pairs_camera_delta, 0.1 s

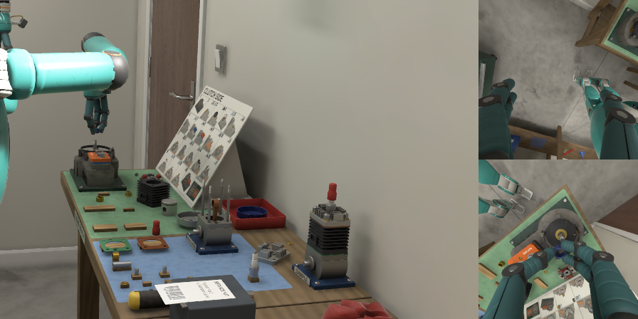R -410 -91 2048, -4 97 25, 25 -23 94, 8, tips 0 -13 146, 12 12 146, -12 13 146. L -715 -292 2153, -6 97 22, 63 21 -75, 126, tips 0 75 145, 12 -74 147, -12 -74 147. Base. Camera 544, 6 -97 -22

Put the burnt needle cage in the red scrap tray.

R: position x=+20 y=+4 z=-47 rotation rx=+0.0 ry=-7.7 rz=-2.3 grip=-8 thumb thumb_x=+0 thumb_y=+11 thumb_z=-5 index index_x=+0 index_y=-7 index_z=-3 middle middle_x=+0 middle_y=-7 middle_z=-3 | L: position x=+1 y=+0 z=-1 rotation rx=+0.0 ry=+0.0 rz=+0.0 | base forward=+0 left=+0 turn_left=+0.0
